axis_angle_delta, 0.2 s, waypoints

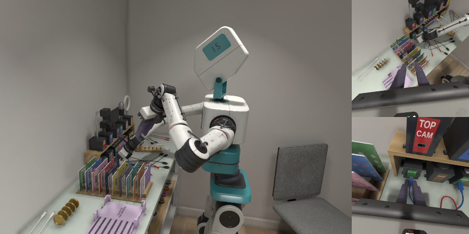R 686 -77 28, 69 -2 -72, -3 -100 0, 15. L 408 212 370, 47 -33 -82, -57 -82 0, 30. Base. Camera 128 1218 767, 12 -95 -29, -99 -14 5

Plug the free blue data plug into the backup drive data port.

right position: 0.3 -0.2 0.3; rotation: 0.16 -0.99 0.03 0.6; gripper: 0.0
left position: 0.0 0.0 0.0
base: 0.0 0.0 0.0
